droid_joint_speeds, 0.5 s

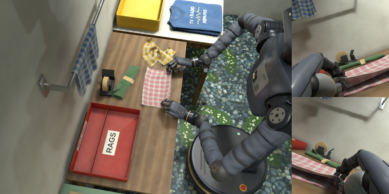R joints 2 60 -53 101 86 39 -18, 482 -262 805, 69 38 -62, 68 -4 73, 0, tips 15 41 122, 23 55 125, 6 55 124, -10 43 56, -22 42 51. L joints 34 26 -91 96 -63 -58 125, 494 -41 806, 64 -46 -62, -68 4 -73, 0, tips 16 -43 123, 24 -55 125, 6 -55 124, -10 -43 56, -22 -42 51. Torso joints 707. Base. Camera 554 766 2099, 3 -54 -84, -99 -11 3

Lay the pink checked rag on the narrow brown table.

[0.01, 0.01, 0.01, 0.01, 0.03, -0.02, -0.02, 0.86, -0.001, -0.030, 0.005, 0.003, 0.021, 0.003, 0.000, 0.018, 0.004, 0.000, -0.006, 0.015, 0.001, -0.003, 0.013, 0.01, 0.00, 0.01, 0.01, 0.03, 0.01, -0.02, 0.84, -0.002, 0.041, 0.008, 0.001, -0.026, 0.005, 0.001, -0.024, 0.006, 0.001, 0.004, 0.018, -0.001, 0.002, 0.009, 0.000, 0.000, 0.000, 0.000]
